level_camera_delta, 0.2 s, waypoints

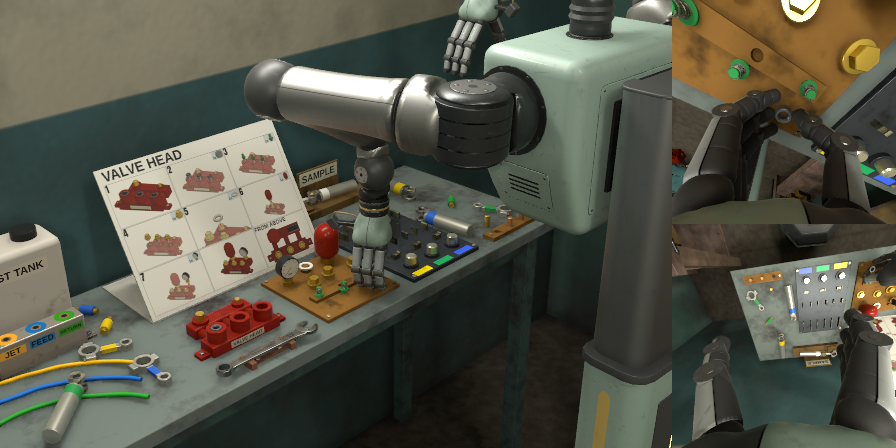R 287 477 1760, 0 100 0, -77 0 -64, 126, tips 0 -75 145, 23 74 147, 0 74 147, -23 74 147. L 54 854 1518, -1 100 -2, 35 3 94, 19, tips 0 19 145, 23 -13 147, 0 -18 147, -23 -14 146. Base. Camera 873, -1 43 90, 100 3 0

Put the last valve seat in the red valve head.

R500500500 L500500500500498500482t500491498i500502498m500507498r500500500 B500499500
